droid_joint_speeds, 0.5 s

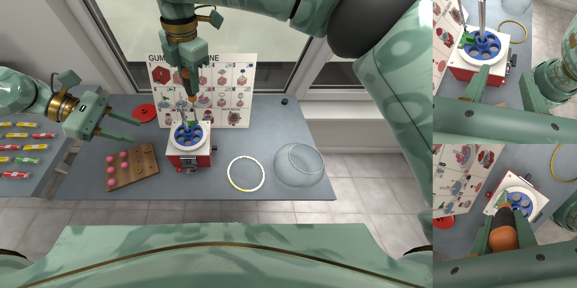R joints 112 -3 -92 69 139 -112 -27, 501 69 293, 0 1 -100, -70 -72 -1, 29. L joints 104 82 -106 120 153 -63 123, 389 226 236, -2 -80 -60, -100 2 0, 46. Torso joints 279. Base. Head 0 60. Camera 157 0 557, 50 0 -86, -1 -100 0

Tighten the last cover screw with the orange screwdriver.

[0.17, -0.01, -0.25, 0.01, 0.14, 0.24, 1.06, 0.83, 0.00, 0.00, 0.00, 0.00, 0.00, 0.00, 0.00, 0.58, 0.000, 0.000, 0.000, 0.000, 0.00, 0.00]
